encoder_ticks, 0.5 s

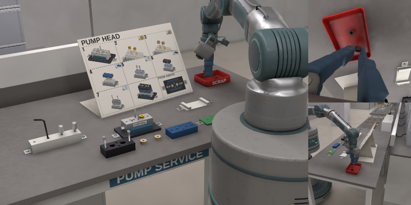R joints 12 75 40 2 65 -84, 777 -145 50, 0 3 -100, -95 31 1, 14. Torso joints 252. Base. Camera -852 577 675, 88 -26 -39, -30 -95 -3
2179,2902,2506,2069,2787,1090,14,252,0,0,2048

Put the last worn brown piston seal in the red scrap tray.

2177,2945,2462,2066,2784,1092,25,253,0,0,2048
